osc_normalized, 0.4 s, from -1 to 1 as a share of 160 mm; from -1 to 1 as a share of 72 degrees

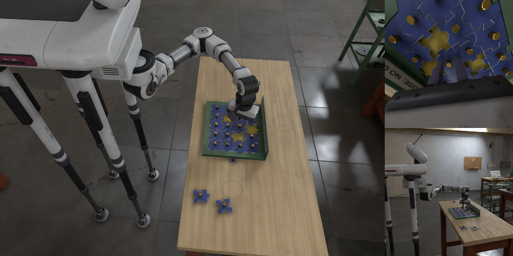R 640 -25 31, 0 0 -100, -92 39 0, 26. Base. Camera 510 -759 916, -6 62 -78, 100 9 0

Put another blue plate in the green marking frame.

[-0.073, -0.176, 0.203, 0.000, -0.001, -0.007, 0.53, 0.000, 0.000, 0.000]
